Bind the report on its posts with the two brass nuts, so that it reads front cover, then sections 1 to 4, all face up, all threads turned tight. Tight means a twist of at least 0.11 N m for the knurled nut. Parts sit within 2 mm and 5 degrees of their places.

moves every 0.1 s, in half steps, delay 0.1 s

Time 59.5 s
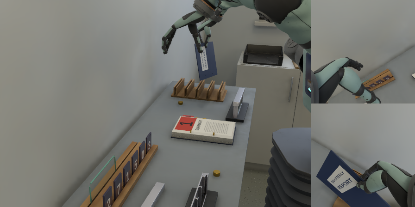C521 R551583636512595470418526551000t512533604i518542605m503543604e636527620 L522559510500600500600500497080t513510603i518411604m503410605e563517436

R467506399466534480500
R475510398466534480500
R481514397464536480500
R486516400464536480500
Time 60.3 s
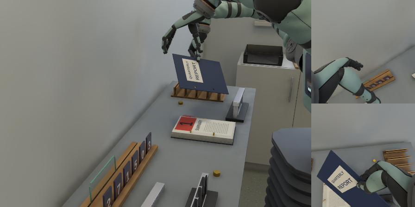C521 R542590590507560420466577554000t512533604i518542605m503543604e621548629 L522559510500600500600500497080t513510603i518411604m503410605e563517436

R521536415463536483500
R526550428463536483500
R530568442462534486500
R532590463464532487500
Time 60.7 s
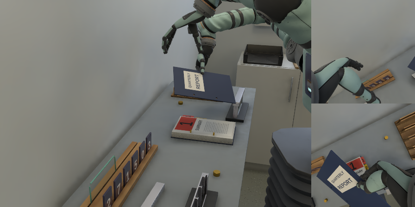C521 R546599572491535407489593536000t512533604i518542605m503543604e622547629 L522559510500600500600500497080t513510603i518411604m503410605e563517436

R533602480469530487500
R525590492478524490500
R518568497486514493500
R510546498
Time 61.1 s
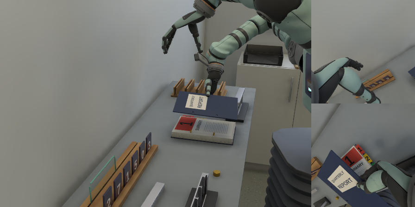C521 R551619568474517405503599517000t512533604i518542605m503543604e623556631 L522559510500600500600500497080t513510603i518411604m503410605e563517436

R506530498500502500500
R504514498
Ri496471481m502488493
R502496499500500500500
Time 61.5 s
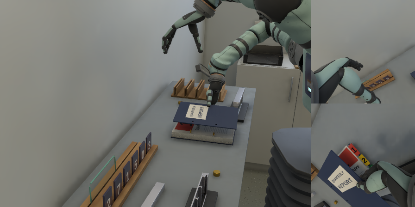C521 R552626568473516405504599515000t512533604i518542605m503543604e623560632 L522559510500600500600500497080t513510603i518411604m503410605e563517436

hold
R502496499502500499500
R498496501507504495500
R496498502512506493500
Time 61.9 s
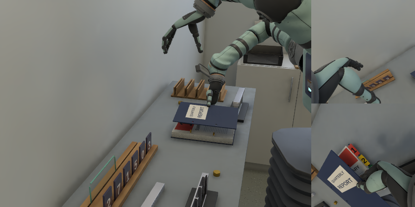C521 R551626568473517405505599516000t512533604i518542605m502543605e623560632 L522559510500600500600500497080t513510603i518411604m503410605e563517436

R498508501510502494500
R501514497
R503510497
hold
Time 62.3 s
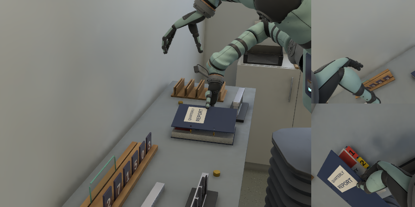C521 R551629568472523407509597521000t512533604i518542605m502543605e621562632 L522559510500600500600500497080t513510603i518411604m503410605e563517436

hold
hold
hold
hold
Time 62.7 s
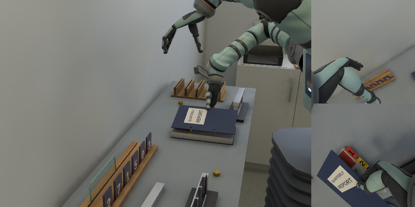C521 R551629568472523407509597521000t512533604i518542605m502543605e621562632 L522559510500600500600500497080t513510603i518411604m503410605e563517436

hold
R502500499
R502504499
R502504499
R501502497
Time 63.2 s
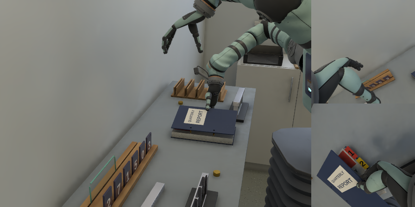C521 R551630568472523407509597521000t512533604i518542605m502543605e621563632 L522559510500600500600500497080t513510603i518411604m503410605e563517436

R501502497
R501504497
R503502497503502501500
R503498497506502500500
